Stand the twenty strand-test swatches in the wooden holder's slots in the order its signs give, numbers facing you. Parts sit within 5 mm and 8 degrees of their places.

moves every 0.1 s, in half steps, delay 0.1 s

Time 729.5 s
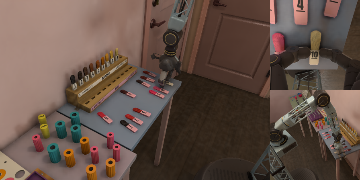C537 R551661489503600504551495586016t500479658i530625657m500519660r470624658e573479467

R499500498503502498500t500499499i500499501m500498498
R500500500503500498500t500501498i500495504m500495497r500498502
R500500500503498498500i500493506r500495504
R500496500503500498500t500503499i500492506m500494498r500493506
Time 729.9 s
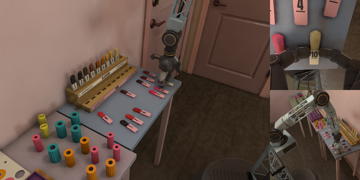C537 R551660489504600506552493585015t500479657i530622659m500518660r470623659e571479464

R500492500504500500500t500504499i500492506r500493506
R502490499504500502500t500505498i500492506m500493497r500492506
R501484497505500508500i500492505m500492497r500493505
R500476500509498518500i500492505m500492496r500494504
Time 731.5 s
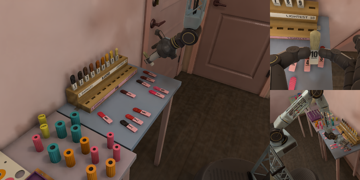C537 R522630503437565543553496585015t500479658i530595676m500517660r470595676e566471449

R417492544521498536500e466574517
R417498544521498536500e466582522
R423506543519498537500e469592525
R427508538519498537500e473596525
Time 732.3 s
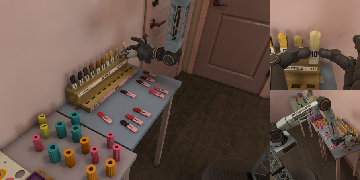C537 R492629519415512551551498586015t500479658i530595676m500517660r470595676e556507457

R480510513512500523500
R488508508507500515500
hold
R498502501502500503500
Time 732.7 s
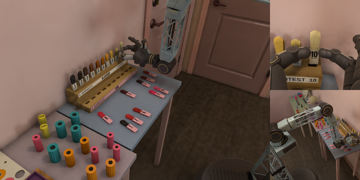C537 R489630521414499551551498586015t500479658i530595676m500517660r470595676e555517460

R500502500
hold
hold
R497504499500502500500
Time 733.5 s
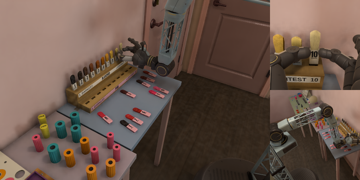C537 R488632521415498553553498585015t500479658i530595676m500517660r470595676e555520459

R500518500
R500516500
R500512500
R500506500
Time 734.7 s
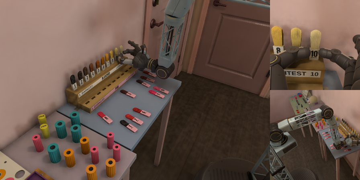C537 R488636521415498552552498585017t500478658i530595676m500518660r470595676e555524460

Ri500517491m500504500r500517491
R502500499i500520488r500517490
R505500497499500498500i500516489r500516489
R512498492498500497500i500512491r500513490
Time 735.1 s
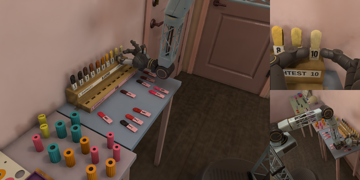C537 R489636521415498552552498585023t500476658i530615665m500522660r470613666e555524460

R522494486496500493500i500509493r500510493
R533492477490500488500i500506495r500506495e497450485
R540488462485500481500r500503497e499428479
R542484447482502476500
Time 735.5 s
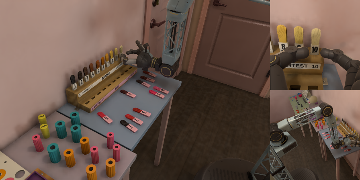C537 R495635515415510552552499585023t500475658i530624658m500522660r470623658e555514458

R542484435481502474500
R537486424481502474500
R530490410480502472500
R523492399480502472500e503414441
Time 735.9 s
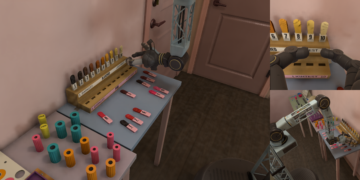C537 R503632499420533550554501584023t500475658i530624657m500522660r470624657e556494451

R521494396482500471500e504420436
R520496394482500471500e508424438
R518496395480502472500e512426440
R518496395480504472500e513428439
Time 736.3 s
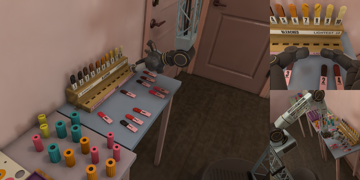C537 R507632480427551546554502584023t500475658i530624657m500522660r470624657e556482441

R520500394480502472500e515434438
R520502394482502471500
R518508395481502470500
R512512397479504471500
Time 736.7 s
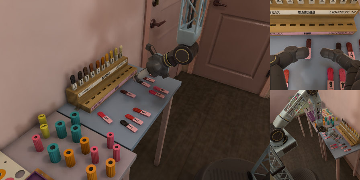C537 R513633455442573538557502582023t500475658i530624657m500522660r470624657e560467424

R508518402480504472500
R502522404482502471500
R495528408482502471500
R489532412482504471500
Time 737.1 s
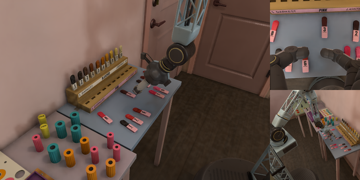C537 R514638434459587528559502581023t500475658i530624657m500522660r470624657e560463411

R482534416482504471500
R475534421482502471500
R468536425482502471500
R464534433482504471500
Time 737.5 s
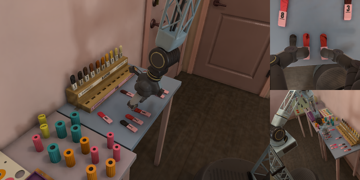C537 R510646417479596516561500579023t500475658i530624657m500522660r470624657e555468390

R463532443483504470500e477560401
R468530454484502472500e477562434
R477526467485502474500e478558466
R483520478485504476500e481550489
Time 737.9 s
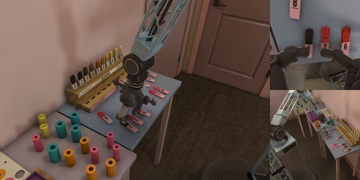C537 R503652406499600505563496577023t500475658i530624657m500522660r470624657e551481374

R491514489489502483500e484536501
R498508497494500490500e490520506
R502504499497500495500e494508506
R500500500
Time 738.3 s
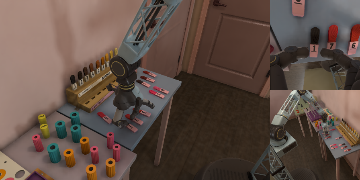C537 R502654404509600500564495577023t500475658i530624657m500522660r470624657e549486374

hold
hold
R500502500
R500510500
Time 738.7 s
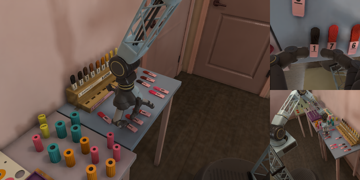C537 R502654404509600500564495577023t500475658i530624657m500522660r470624657e548486374

R500520500
R500524500
R500522500
R500518500
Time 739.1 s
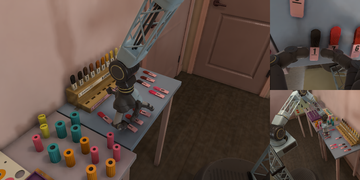C537 R502659404509600500564495577023t500475658i530624657m500522660r470624657e547490375

R500512500
R500506500
hold
hold
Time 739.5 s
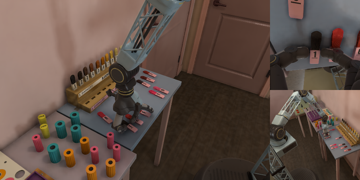C537 R502661404509600500564495577023t500475658i530624657m500522660r470624657e546491375

hold
Rt500502500m500498500
R500500500502500499500t500505500m500495500
R500500500503500498500t500505500m500495500
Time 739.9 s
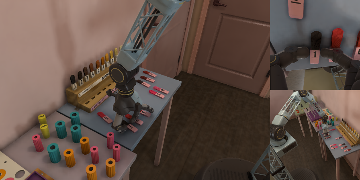C537 R502661404509600500564494577020t500477658i530624657m500520660r470624657e546491375

R499500498503500498500t500504500m500495500
R500498500502500496500t500499500m500499499
R500498500502500496500t500500499i500499501m500496498r500499502
R499498498503500498500t500501498i500496504m500495497r500497503
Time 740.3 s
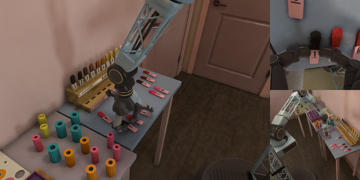C537 R502661404512599502564491577015t500478658i530624657m500517660r470625657e546493372

R499496498503500498500t500503498i500493506m500494497r500493506
R500496500t500504498i500492507r500493506
R500496500502500503500t500505498i500492506m500493497r500492506
R502492499505498508500i500492506r500492506
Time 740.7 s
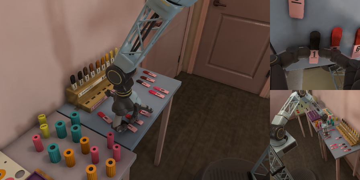C537 R502660404512599504564490577015t500478658i530616665m500517660r470617663e547492369

R502486499510496515500i500494504r500492506
R500480500512496523500t500505498i500498501m500492497r500492505
R497476502516494528500r500492505
R490472506518494531500i500502498r500492505
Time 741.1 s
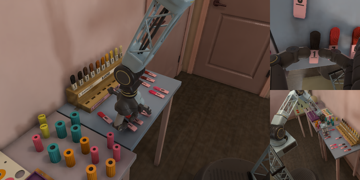C537 R501656404496599513562493578015t500479658i530604673m500517660r470607670e551485366

R484470508518494531500m500492496r500492505
R477468512519494530500
R471468518519494530500
R465468520521494532500
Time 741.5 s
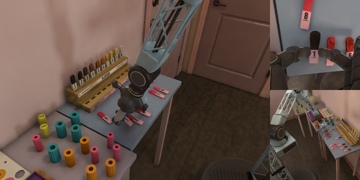C537 R496649407473593525560496580015t500479658i530602674m500517660r470599675e554478365

R460470523521494532500
R455472526519494530500
R449476528519496530500
R446482530521496532500e490532485
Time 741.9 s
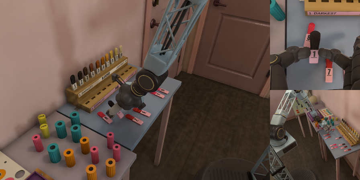C537 R486643413452580536557497582015t500479658i530602674m500517660r470599675e554479365

R446486530521494532500e487544480
R447490529521494532500e483552480
R446494530522496531500
R447500532522496531500
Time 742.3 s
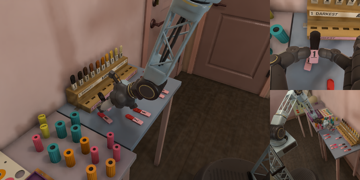C537 R474640420435561545555497584015t500479658i530602674m500517660r470599675e551489361

R446504527522496531500
R448506531522496531500
R452508529522496531500
R459510524522496531500e486604478
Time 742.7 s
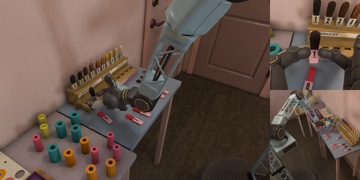C537 R463640426422538551553495585015t500479658i530602674m500517660r470599675e546507358

R465510520522498531500e490608478
R472510516521498529500e493602485
R477510512519498526500e497594488
R485508510515498519500
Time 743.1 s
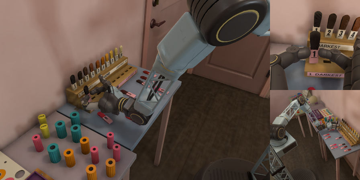C537 R456641430416513553553493585015t500479658i530602674m500517660r470599675e545527354

R493506504508498512500
R498502504504500507500
hold
R500502500
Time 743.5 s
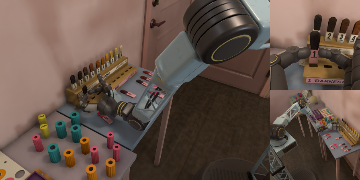C537 R455642431416506553553493585015t500479658i530602674m500517660r470599675e545533354

hold
hold
R501506502500502500500
R501514502500506500500
R501516502
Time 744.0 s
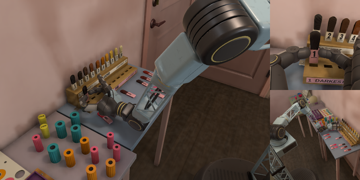C537 R455643431416506554554492584015t500479658i530602674m500517660r470599675e545534354

R500514500
R503512501
R503512501
R500510500502500499500
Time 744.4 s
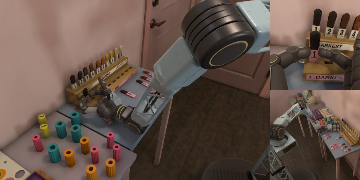C537 R455646431417506556555492583015t500479658i530602674m500517660r470599675e545537355

R500506500
R500502500
hold
hold
R501500502500498500500t500503499i500503498m500496498
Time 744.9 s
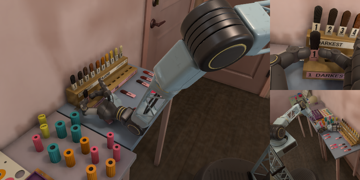C537 R455647431417506556555491583015t500479658i530602674m500517660r470599675e545537355

R503500501t500500499i500501500m500499500
R503500501500498500500t500499500m500501500
Ri500501499
Rt500498500m500502500
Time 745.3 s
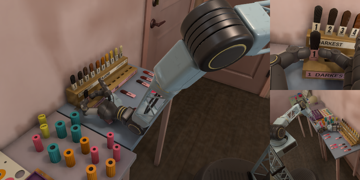C537 R456647431416506554554491584016t500478658i530602674m500517661r470599675e545538355

Rm500503500r500502499
Rt500496500i500502499m500505500r500506497
Rt500498500i500501500r500506496
R503498498i500501500r500505497
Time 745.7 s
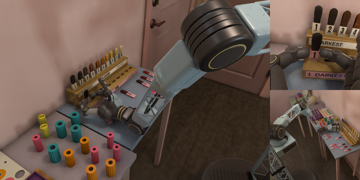C537 R456647431416506554554491584022t500476658i530603673m500521661r470602673e545538355

R507498496496500498500i500502499r500501499
R513494494492500491500i500509494r500507496
R523490495486500483500i500512491r500512491
R534486502482502476500i500509494r500514490
